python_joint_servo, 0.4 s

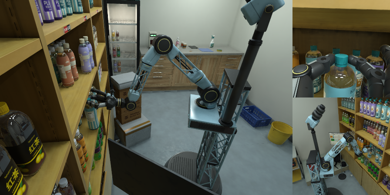R joints -13 43 11 115 -7 -79 85, 846 336 1235, 88 43 20, 44 -90 0, 23, tips 0 -24 175, 30 94 176, 0 22 178, -30 95 176. Torso joints 611. Base. Camera 274 1145 1832, 19 -83 -52, -97 -24 3
arm.servo_j([-0.224, 0.754, 0.189, 2.010, -0.123, -1.376, 1.483])
arm.gripper.move(0.023)
arm.move_thumb(0.000, -0.024, 0.175)
arm.move_index(0.030, 0.094, 0.176)
arm.move_middle(0.000, 0.022, 0.178)
arm.move_ring(-0.030, 0.095, 0.176)
torso.move(0.611)
base.move(0.000, 0.000, 0.000)

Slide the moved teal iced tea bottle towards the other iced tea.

arm.servo_j([-0.289, 0.762, 0.233, 1.994, 0.231, -1.431, 1.319])
arm.gripper.move(0.008)
arm.move_thumb(0.000, -0.001, 0.165)
arm.move_middle(0.000, -0.016, 0.159)
